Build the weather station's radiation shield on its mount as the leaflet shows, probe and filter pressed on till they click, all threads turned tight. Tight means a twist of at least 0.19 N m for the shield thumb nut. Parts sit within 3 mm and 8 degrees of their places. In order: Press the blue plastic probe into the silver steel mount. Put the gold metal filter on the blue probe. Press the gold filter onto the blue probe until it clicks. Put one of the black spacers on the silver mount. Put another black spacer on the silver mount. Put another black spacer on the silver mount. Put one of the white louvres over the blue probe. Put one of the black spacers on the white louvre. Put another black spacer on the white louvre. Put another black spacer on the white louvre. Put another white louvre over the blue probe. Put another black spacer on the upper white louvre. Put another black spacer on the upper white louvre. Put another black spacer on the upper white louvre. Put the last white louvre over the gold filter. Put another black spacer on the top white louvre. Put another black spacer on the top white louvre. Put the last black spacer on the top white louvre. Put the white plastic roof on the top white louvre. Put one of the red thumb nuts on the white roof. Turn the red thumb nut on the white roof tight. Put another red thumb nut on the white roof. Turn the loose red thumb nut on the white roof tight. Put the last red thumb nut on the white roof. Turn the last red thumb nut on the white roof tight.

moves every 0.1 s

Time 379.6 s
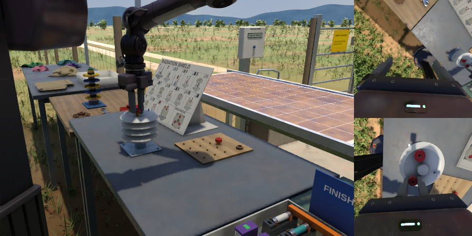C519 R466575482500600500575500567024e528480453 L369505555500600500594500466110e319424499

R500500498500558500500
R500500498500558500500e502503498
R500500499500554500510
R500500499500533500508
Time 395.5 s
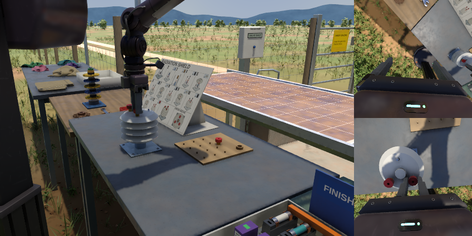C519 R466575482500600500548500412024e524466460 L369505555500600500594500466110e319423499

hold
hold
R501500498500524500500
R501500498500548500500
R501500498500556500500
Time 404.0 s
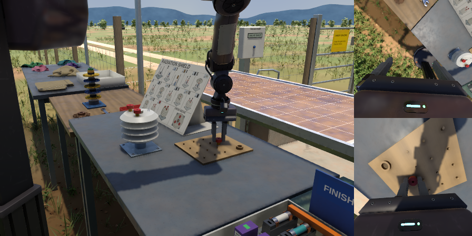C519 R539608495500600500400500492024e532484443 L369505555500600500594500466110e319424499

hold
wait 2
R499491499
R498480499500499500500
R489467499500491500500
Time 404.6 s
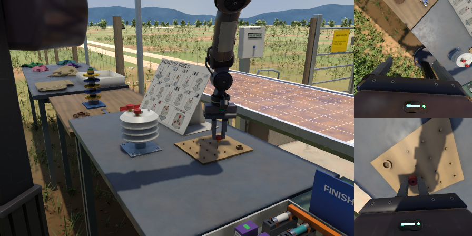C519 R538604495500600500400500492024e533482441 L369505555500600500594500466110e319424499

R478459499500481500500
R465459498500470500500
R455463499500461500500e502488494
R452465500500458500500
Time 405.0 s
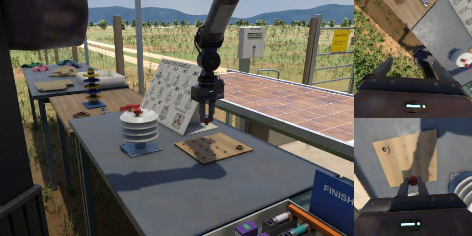C519 R524586495500600501413501450024e536474435 L369505555500600500594500466110e319424499

R451465500499457500500
R450467500499456500500
R449469500500455500500
R448472500500454501500
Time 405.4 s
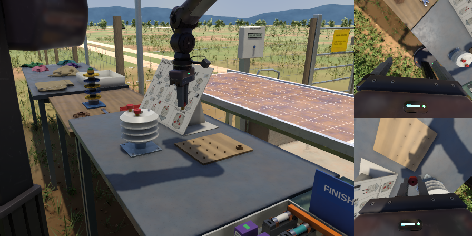C519 R502572496500600501464501407024e535468439 L369505555500600500594500466110e319424499

R447476500499454501500
R451485499499457500500e485487533
R457493499500462500500e484490532
R468502499500471500500
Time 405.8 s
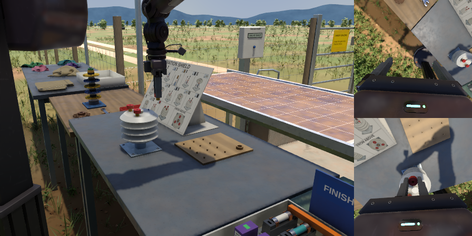C519 R481565496500600500529500404024e529462451 L368505555500600500594500466110e319423499

R478511499500481501500
R488517499500489501500
R495517498
R499511499501499500500
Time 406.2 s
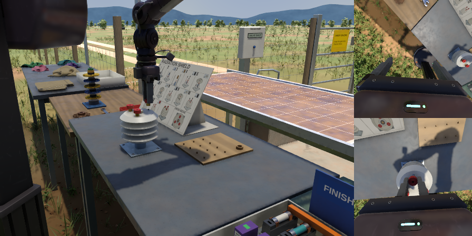C519 R474571496500600499548500412024e526465458 L368505556500600500594500466110e319423499

hold
hold
hold
hold
hold
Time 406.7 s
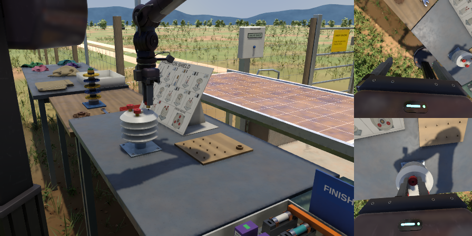C519 R474572496500600500548500412024e526466458 L368505555500600500594500466110e319423499

R501499499
hold
hold
hold
R500501498
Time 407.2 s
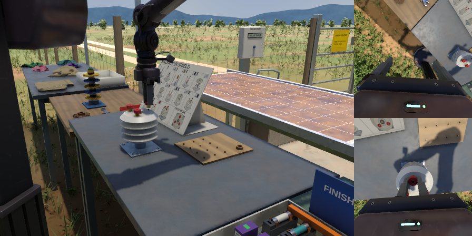C519 R474572496500600500548500412024e526466458 L369505555500600500594500466110e319423499

R500502498
R500502499
R500502499
hold
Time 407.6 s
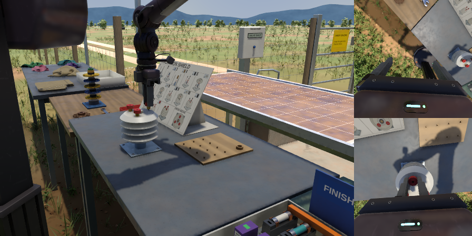C519 R474573496500600500548500412024e526466458 L369505555500600500594500466110e319423499

R500501499
R500503499
R500504498
hold
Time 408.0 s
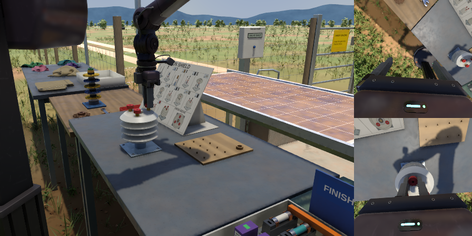C519 R474574496500600500548500412023e526467458 L368505555500600500594500466110e319423499

R501501499
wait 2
R501501499500525500500
R500501499500549500500
R501501499500558500500e502509498 Le503501502
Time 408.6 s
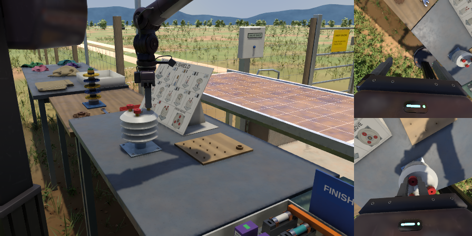C519 R474574496500600500503500400023e526469457 L368505555500600500594500466110e319423499

R501501499500559500500
R501501499500559500500
R500501499500558500500
R500501499500559500500
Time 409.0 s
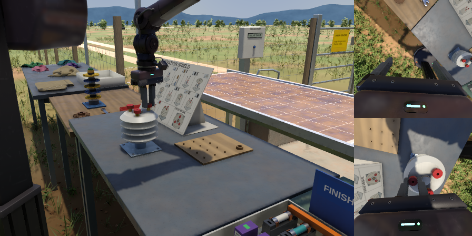C519 R474574496500600500424500435023e527473456 L368505555500600500594500466110e319424499

R500501499500559500500e502507498
R500501499500559500500
R500501499500559500500
R500501499500558500500
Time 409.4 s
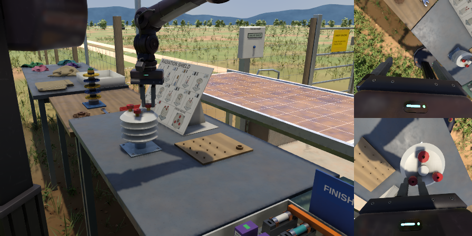C519 R474574496500600500402500518023e528477454 L369505555500600500594500466110e319424499

R500501499500559500500e501507498
R500501499500559500500
R500501499500559500500e499502501
R500501499500559500500e499499502
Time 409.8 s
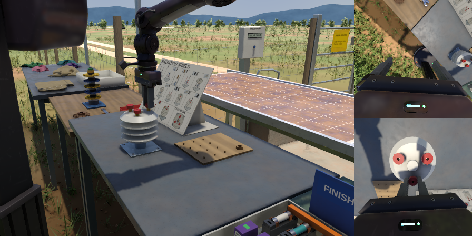C519 R474574496500600500453500588023e528479453 L369505555500600500594500466110e319424499

R500501499500558500500
R500501499500559500500e499506500
R500501499500559500500e499497503
R500501499500559500500
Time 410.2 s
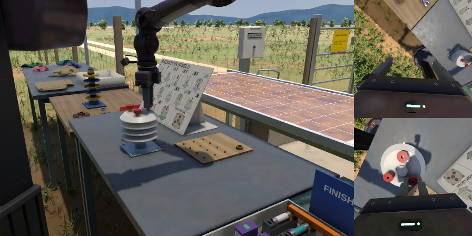C519 R474574496500600500538500592023e528479453 L369505555500600500594500466110e319424499

R500501499500559500500e500503500
R500501499500559500500e500496502
R500501499500558500500
R500501499500558500500e499506500
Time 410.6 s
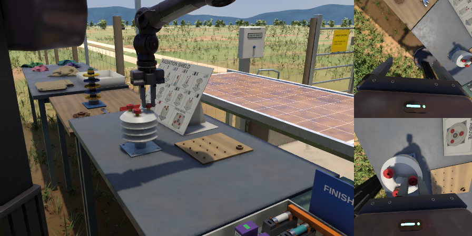C519 R474574496500600500596500528023e528479453 L368505555500600500594500466110e319424499

R500501499500555500510
R500501499500534500508
R500501499500512500500
hold
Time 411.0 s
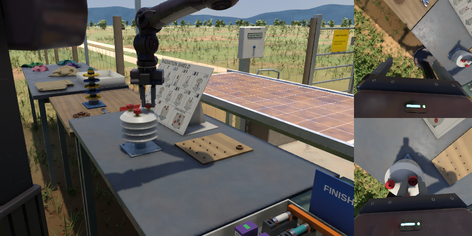C519 R474575496500600500599500487031e528481453 L369505555500600500594500466110e319424499

hold
hold
R500499499500496500500
R500499498500475500500e499495503
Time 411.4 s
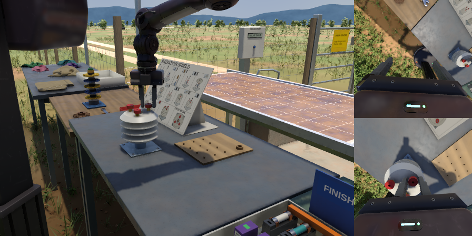C519 R474575496500600500600500495031e528481453 L369505555500600500594500466110e319424499

R500499498500453500500
R500498499500444500500
R500499499500443500500e499491504
R500499499500442500500
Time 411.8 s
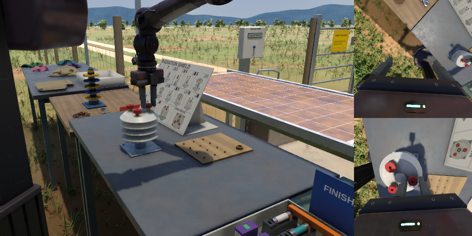C519 R474575496500600500570500571031e528478454 L369505555500600500594500466110e319424499

R500499499500442500500
R500499499500442500500e498490505
R500499499500442501500
R500499499500442501500
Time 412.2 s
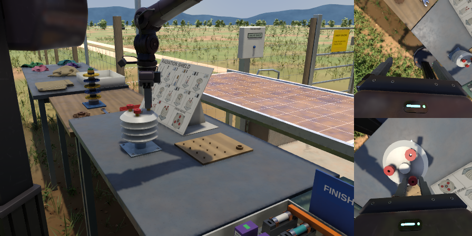C519 R475574496500600500488500599031e527474456 L369505555500600500594500466110e319424499

R500500499501442500500e498491504
R500500498501442500500
R500499499500442500500
R500499499500442500500e495490507
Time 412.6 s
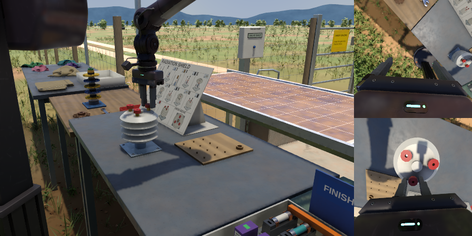C519 R474574496500600500415500553031e527470457 L369505555500600500594500466110e319424499

R500499499501442500500
R500499499500442500500
R500500498500442500500e495489506
R501500499500442500500e499494502
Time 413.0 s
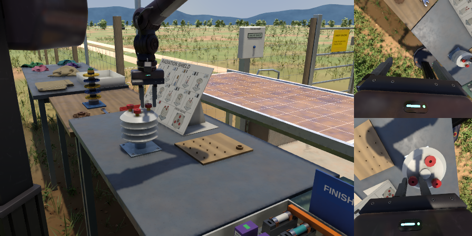C519 R474574496500600500405500468031e525465459 L368505555500600500594500466110e319424499

R500499499500442500500
R500500499500442500500e501500500
R500500499501442500500e501504499
R501499498500443500500
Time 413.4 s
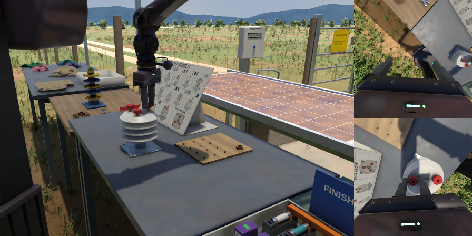C519 R474575496500600500465500406031e525465459 L369505555500600500594500466110e319423499

R500499498500442500500e500501500
R500499499500442500500
R500500499500446500469
R500499499500466500500
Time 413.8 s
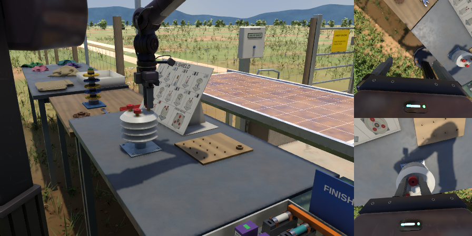C519 R475574496500600500544500410031e524464460 L369505555500600500594500466110e319424499

hold
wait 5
R500500498
hold
hold
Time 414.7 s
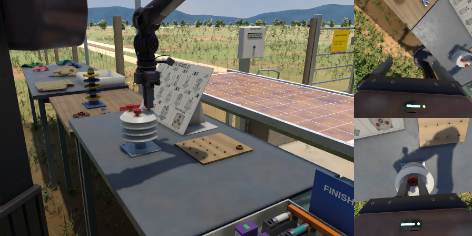C519 R475574496500600500548500412024e524464460 L369505555500600500594500466110e319424499

R500500498500524500500
R500500498500549500500
R500500498500558500500
R500500498500558500500
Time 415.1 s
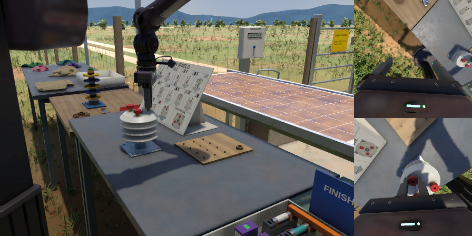C519 R475574496500600500480500402024e526467458 L369505556500600500594500466110e319424499

R500500498500558500500
R500500498500558500500e502509497 Le504500503
R500500498500558500500
R500500498500558500500
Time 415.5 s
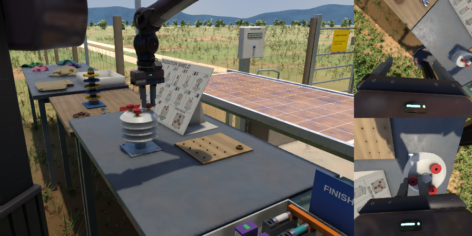C519 R474574496500600500411500454024e527472456 L368505555500600500594500466110e319424499

R500500498500558500500e501509498
R500500498500558500500
R500500498500558500500
R500500498500558500500e501508498
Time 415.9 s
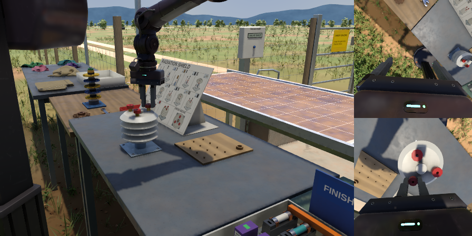C519 R474574496500600500408500540024e528476455 L368505555500600500594500466110e319424499

R500500498500558500500
R500500498500558500500
R501500498500558500500e499508499
R501500498500558500500e499504500
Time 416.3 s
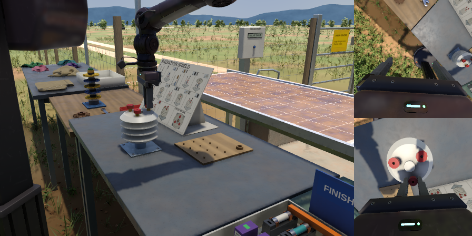C519 R474574496500600500473500596024e528479453 L368505556500600500594500466110e319424499

R501500498500558500500e499498502
R501500498500558500500
R501500498500558500500e499505500
R501500498500558500500e498498503
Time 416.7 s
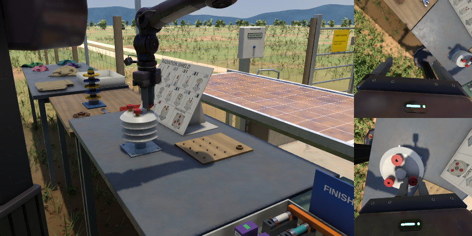C519 R474575496500600500558500581024e528480453 L368505556500600500594500466110e319424499

R501500498500558500500e499496503
R501500498500558500500
R500500498500558500500e499500502
R500500497500554500510e498495504
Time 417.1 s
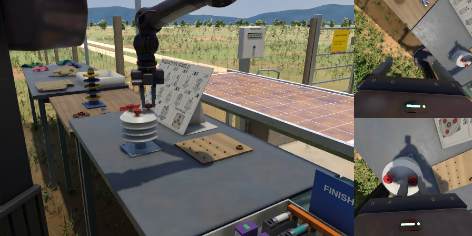C519 R474575496500600500600500507024e528480453 L368505556500600500594500466110e319424499

R500500497500534500507
hold
hold
hold
